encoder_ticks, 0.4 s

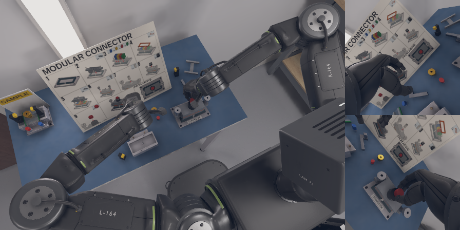R joints 111 21 -114 120 76 -66 88, 410 -3 969, -25 -9 -96, 93 24 -27, 16, tips 12 26 105, 20 54 105, 5 54 105, -9 35 47, -18 35 42. L joints 115 61 -125 132 52 -59 78, 463 198 977, 0 0 -100, -99 10 0, 45, tips 13 -11 104, 20 -68 105, 5 -68 105, -8 -34 55, -18 -33 50. Torso joints 724. Base. Camera 151 245 1711, 30 -19 -94, -44 -90 4
3307,2284,751,3416,2908,1303,3053,16,12,26,105,20,54,105,5,54,105,-9,35,47,-18,35,42,3361,2738,622,3550,2642,1378,2936,45,13,-11,104,20,-68,105,5,-68,105,-8,-34,55,-18,-33,50,724,0,0,2048

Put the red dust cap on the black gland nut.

3308,2288,742,3455,2842,1299,3113,1,15,42,99,19,45,103,5,47,102,-9,36,47,-18,35,43,3361,2738,622,3551,2642,1377,2936,45,13,-10,104,20,-67,105,5,-68,105,-8,-34,55,-18,-33,50,724,0,0,2048
